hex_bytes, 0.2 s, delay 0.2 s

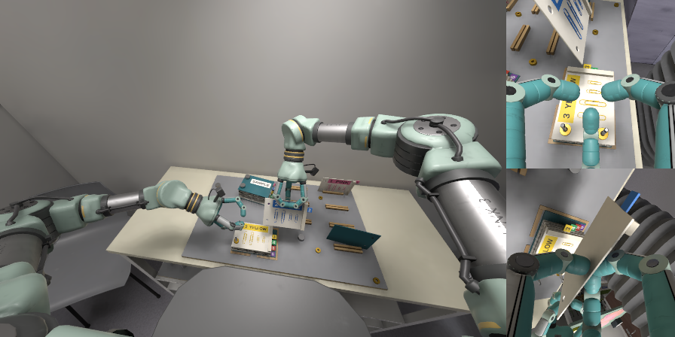R 112 452 322, -7 85 -52, -12 -52 -84, 0, tips 0 -9 132, 6 5 132, -5 5 132. L -32 493 293, 88 47 -10, 18 -50 -85, 25, tips 0 21 132, 18 -10 133, -18 -10 133. Base. Camera 628, 0 67 75, 100 0 0

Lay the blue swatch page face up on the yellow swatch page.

7D28307F57B27DD806E2D8008008008008008008008008008988208176E493E7A8D31800800800800800800800800800800800800
